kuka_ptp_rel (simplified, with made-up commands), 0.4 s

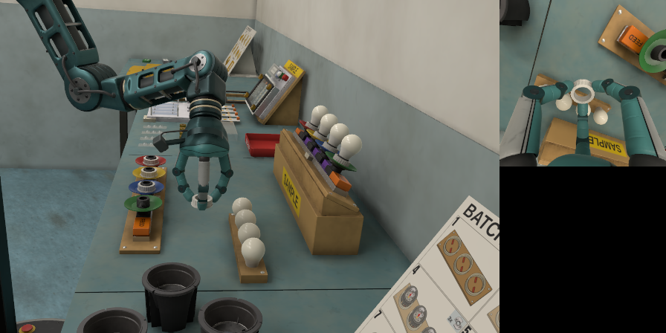R joints 16 24 88 -36 -92 -122, 502 -186 925, 0 0 -100, -15 99 0, 34, tips 0 -25 152, 22 13 152, -22 13 153. Torso joints 756. Base. Camera 612 -1066 1318, -2 94 -34, 100 5 7

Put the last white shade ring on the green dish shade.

PTP_REL {A1 -0.75, A2 -19.37, A3 26.19, A4 13.71, A5 6.35, A6 -25.54}
GRIP(19.8)
